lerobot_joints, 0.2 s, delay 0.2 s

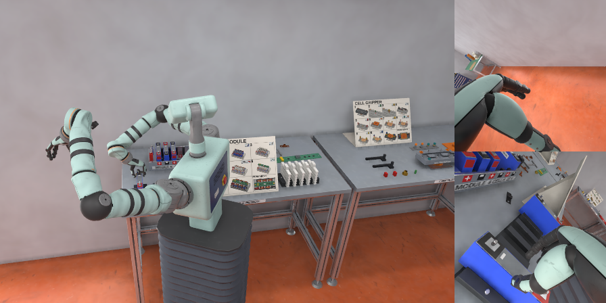R joints 91 46 -102 88 -106 119 -16, 416 -210 118, 0 0 -100, -87 -50 0, 20, tips 13 17 105, 13 62 105, 6 37 62. L joints 111 92 -57 107 140 -120 85, 399 301 527, 1 0 -100, -100 0 -1, 81, tips 13 10 103, 18 -89 104, 3 -90 105. Torso joints 316. Base. Camera -461 1245 1287, 23 -82 -52, -95 -30 4
{"right_j1.pos": 91.3, "right_j2.pos": 46.0, "right_j3.pos": -101.8, "right_j4.pos": 87.5, "right_j5.pos": -105.7, "right_j6.pos": 118.8, "right_j7.pos": -16.3, "right_grip.pos": 25, "right_thumb_x.pos": 12.8, "right_thumb_y.pos": 16.6, "right_thumb_z.pos": 104.6, "right_index_x.pos": 13.0, "right_index_y.pos": 61.5, "right_index_z.pos": 105.0, "right_middle_x.pos": 5.5, "right_middle_y.pos": 37.0, "right_middle_z.pos": 61.9, "left_j1.pos": 110.7, "left_j2.pos": 91.9, "left_j3.pos": -56.5, "left_j4.pos": 107.1, "left_j5.pos": 140.4, "left_j6.pos": -119.8, "left_j7.pos": 84.7, "left_grip.pos": 100, "left_thumb_x.pos": 12.7, "left_thumb_y.pos": 10.3, "left_thumb_z.pos": 103.3, "left_index_x.pos": 17.8, "left_index_y.pos": -89.0, "left_index_z.pos": 104.3, "left_middle_x.pos": 3.4, "left_middle_y.pos": -89.5, "left_middle_z.pos": 105.2, "t1.pos": 315.7, "forward.pos": 0.0, "left.pos": 0.0, "turn_left.pos": 0.0}

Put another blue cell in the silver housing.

{"right_j1.pos": 88.7, "right_j2.pos": 44.3, "right_j3.pos": -102.0, "right_j4.pos": 85.7, "right_j5.pos": -106.3, "right_j6.pos": 116.5, "right_j7.pos": -15.4, "right_grip.pos": 26, "right_thumb_x.pos": 12.9, "right_thumb_y.pos": 16.0, "right_thumb_z.pos": 104.6, "right_index_x.pos": 13.0, "right_index_y.pos": 61.8, "right_index_z.pos": 104.9, "right_middle_x.pos": 5.5, "right_middle_y.pos": 36.7, "right_middle_z.pos": 61.6, "left_j1.pos": 110.7, "left_j2.pos": 91.9, "left_j3.pos": -56.5, "left_j4.pos": 107.1, "left_j5.pos": 140.5, "left_j6.pos": -119.8, "left_j7.pos": 84.7, "left_grip.pos": 100, "left_thumb_x.pos": 12.7, "left_thumb_y.pos": 10.3, "left_thumb_z.pos": 103.3, "left_index_x.pos": 17.8, "left_index_y.pos": -89.0, "left_index_z.pos": 104.3, "left_middle_x.pos": 3.4, "left_middle_y.pos": -89.5, "left_middle_z.pos": 105.2, "t1.pos": 315.7, "forward.pos": 0.0, "left.pos": 0.0, "turn_left.pos": 0.0}
